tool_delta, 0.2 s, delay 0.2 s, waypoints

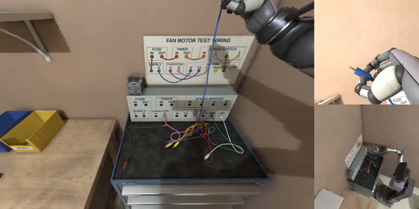R 124 -30 330, -98 -14 12, 17 -51 84, 1, tips 15 29 90, 15 47 91, 5 38 53, -8 36 47. Base. Head 6 38. Camera 1530, 0 61 79, 100 0 0

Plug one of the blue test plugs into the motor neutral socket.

R505481536502504499499t502513493i503489493m500500500r500500501 B500500500 E496500
